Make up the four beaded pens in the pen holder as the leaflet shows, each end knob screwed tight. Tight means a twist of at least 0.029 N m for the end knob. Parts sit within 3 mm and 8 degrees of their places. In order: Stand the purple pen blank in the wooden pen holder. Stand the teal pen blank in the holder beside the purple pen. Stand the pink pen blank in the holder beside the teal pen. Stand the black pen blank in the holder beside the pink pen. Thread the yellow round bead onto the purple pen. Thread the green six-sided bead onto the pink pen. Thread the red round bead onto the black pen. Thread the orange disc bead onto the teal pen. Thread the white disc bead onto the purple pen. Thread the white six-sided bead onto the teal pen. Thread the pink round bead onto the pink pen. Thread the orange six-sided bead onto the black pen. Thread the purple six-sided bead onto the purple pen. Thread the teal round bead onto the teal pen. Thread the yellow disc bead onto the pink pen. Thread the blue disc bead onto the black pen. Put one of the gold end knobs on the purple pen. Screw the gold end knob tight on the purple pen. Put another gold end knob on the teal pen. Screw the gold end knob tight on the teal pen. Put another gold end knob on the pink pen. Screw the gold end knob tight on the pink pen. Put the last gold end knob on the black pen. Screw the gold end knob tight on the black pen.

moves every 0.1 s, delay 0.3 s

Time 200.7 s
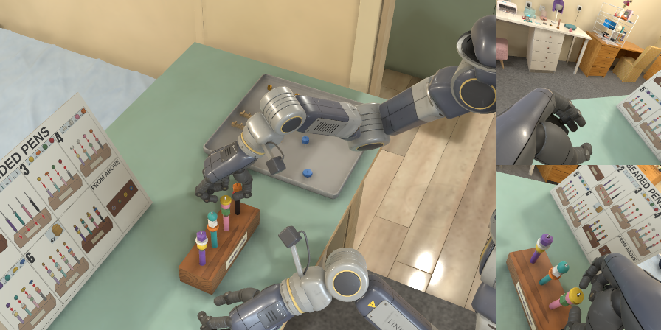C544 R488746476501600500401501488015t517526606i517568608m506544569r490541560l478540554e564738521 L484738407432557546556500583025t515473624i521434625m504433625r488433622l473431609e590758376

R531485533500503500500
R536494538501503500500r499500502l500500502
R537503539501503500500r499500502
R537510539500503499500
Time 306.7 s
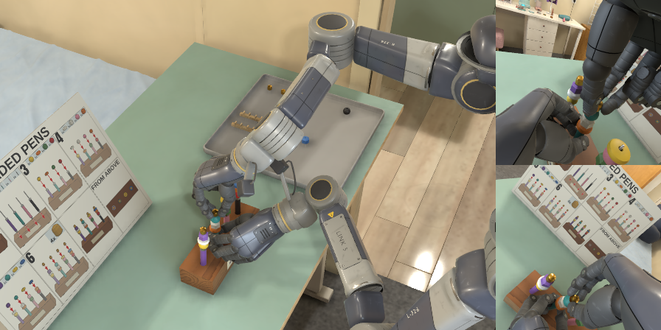C544 R484739463501600499407501537005t514537625i524556626m507557625r490540561l478540556e540688526 L483756464431557544554500584005t515462624i521443625m503441624r488446622l473445609e554747392

R502500499501510500500t500498500i500503500m500503500r500499500l500500501e498469488
R501500500500468500500t500497500i500504500m500504500
R502501503500448499500t500496500i500505500m500505500
R502500502500444500500t501496499i500505499m500503500r500500502l500500501
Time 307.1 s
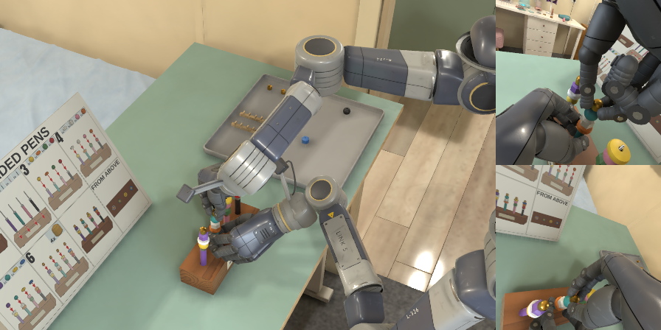C544 R484739463501600499462501592006t514536625i524556626m507557625r490541561l478540555e534685505 L483756464431557544554500584005t515462624i521443625m503441624r488446622l473445609e554747392

R502500500499443500500t501498499i500503499r500500503l501499503e521497551
R502500499499444500500i500501500r500501503
R502500499500448500500t500501500r500500502e524505542
R501500499499452500500r500500502l500500501 Li500508497m501506498
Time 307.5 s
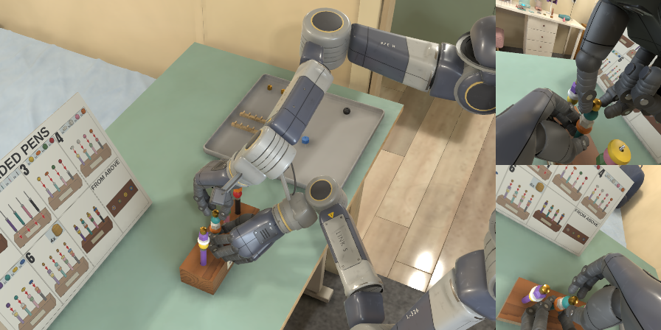C544 R484739464501600501415500553016t514531625i524561626m507562625r490540561l478540556e538679520 L483756464431557544554500584005t515462624i521443625m503441624r488446622l473445609e554747392

R501500499499456500500e517509524 Le499498501
R500499500499459501500
R500499499499461501500
R500500499499461500500
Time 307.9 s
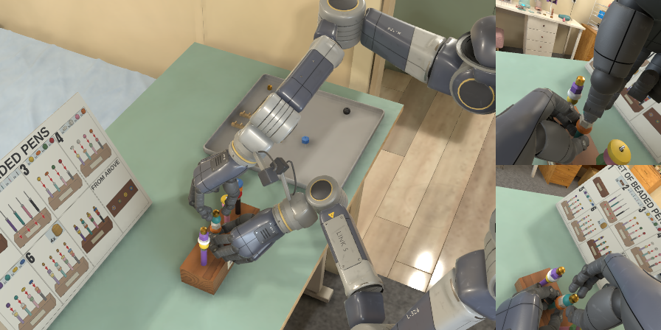C544 R484739463502600501402502478017t515531624i524563626m507562625r490540565l479539559e547681538 L484756463431557544554500584005t515462624i521443625m503441624r488446622l473445609e554747392

R500500500499461500500
R501501500499460501500t500502500i500497500m500498501
R500501499500456501500t500505500i500494500m500496501e486525476
R500501499500452500500i500494500m500495500
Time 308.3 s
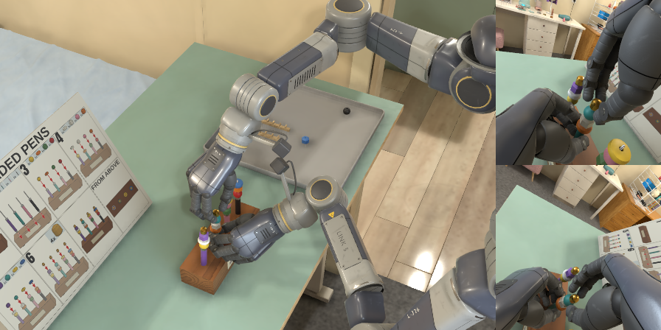C544 R484739464501600502432502427016t515531624i524562626m507562625r490540566l478539559e551688542 L484757464431557544554500584005t515462624i522443625m503440624r488446622l473445609e554747392

R502501498500476500500t500505500i500493500m500494500
R502501499500516500500t500504500i499498499m500494499
R502501501501540500500t501502499i499497499m500499499
R502500501500545501500t501505498m499499498r500500499l500500499
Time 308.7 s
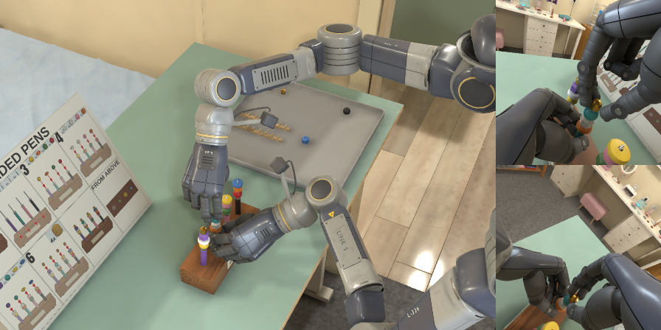C544 R484739464500600501490501400009t515535624i524558626m507559626r490540566l478539559e546697533 L484757464431557544554500584005t515462624i522444625m503440624r488446622l473445609e554747392

R501500500500543501500i499497499r500500497l500500498e509483516
R500500499500541501500t501504499e502472508
R500500498500539500500r500500497l501500497
R501500498500539500500e493478494
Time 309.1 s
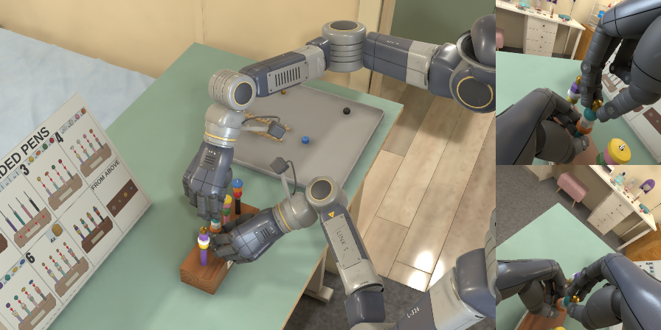C544 R484739464500600501450501413006t514536624i524557626m507557625r490540566l478539559e550697540 L484757464431557544554500584005t515462624i522444625m504440624r488446622l473445609e554747392

R502500499500541500500
R501500499500544500500m500499500r499501499l500501499
R500500499500548500500e479493470
R500501498500553500500
